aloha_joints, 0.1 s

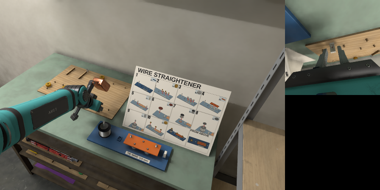R joints 13 -7 124 -12 29 19, 653 -162 42, 53 -23 -82, 39 92 0, 32. Camera -41 -347 763, 74 -4 -67, 1 -100 7
[0.230, -0.115, 2.157, -0.209, 0.504, 0.325, 0.29]

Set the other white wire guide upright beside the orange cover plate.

[0.244, -0.054, 2.048, -0.083, 0.769, 0.203, 0.29]
